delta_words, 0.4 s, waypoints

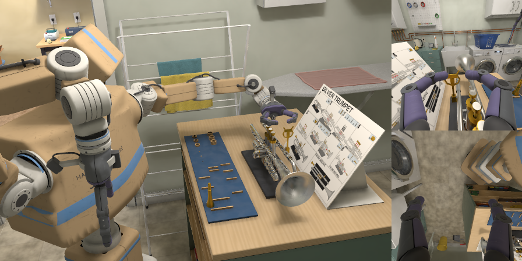R -200 465 596, 0 100 0, -17 0 99, 126, tips 0 -74 146, 0 74 147. L 265 565 1165, 13 2 -99, -99 0 -13, 30, tips 0 23 130, 0 -23 130. Base. Camera 784, -3 44 90, 100 6 0

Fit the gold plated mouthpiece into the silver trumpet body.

R left 1 tipaway 0 L left 84 up 3 near 25 tipaway 6 cw 10 close 6t500498499i500506498 B500500500
